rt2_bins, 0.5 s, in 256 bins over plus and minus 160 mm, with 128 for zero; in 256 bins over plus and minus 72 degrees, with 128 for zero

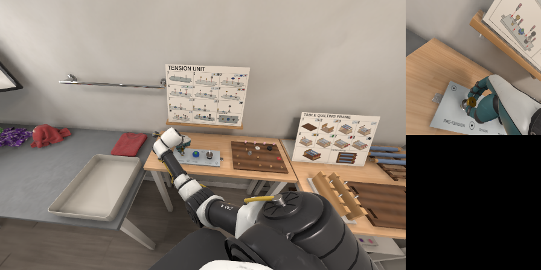R 579 -282 869, 0 1 -100, 60 -80 -1, 17, tips 15 31 124, 24 62 126, 6 63 125, -10 41 58, -21 41 53. Base. Head -37 41. Camera 70 -53 1483, 59 -45 -67, -60 -80 1

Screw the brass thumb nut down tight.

0 129 128 127 128 128 46 249 127 126 129 128 129 129 128 129 129 128 129 127 128 128 128 128 128 128 128 128
